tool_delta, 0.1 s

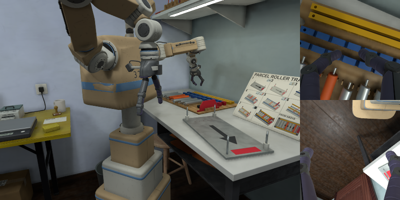R -2 182 655, 0 100 0, 47 0 88, 126, tips 0 -74 146, 0 74 147. L 392 298 1675, 32 88 36, 74 0 -67, 29, tips 0 23 145, 0 -23 146. Base. Camera 428, -1 24 97, 100 3 0

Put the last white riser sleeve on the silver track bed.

R500498501500500500500i500500500 L500501498500500500501t500499500i500500500 B477539514
